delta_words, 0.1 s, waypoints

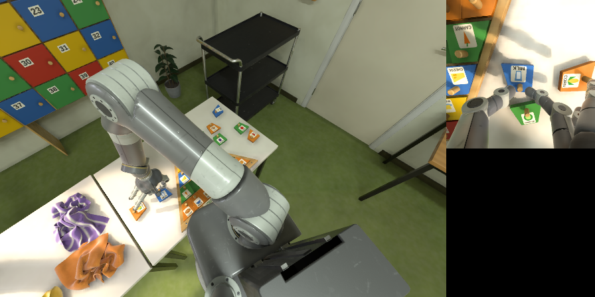R -326 899 321, 0 100 0, -81 0 -59, 18, tips 0 -22 176, 30 124 157, 0 19 178, -30 121 160. Base. Camera 946, 0 85 53, 100 0 0

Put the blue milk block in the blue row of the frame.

R down 10 tipaway 0 close 12t500507500i500499500m500494500r500503497 B500500500
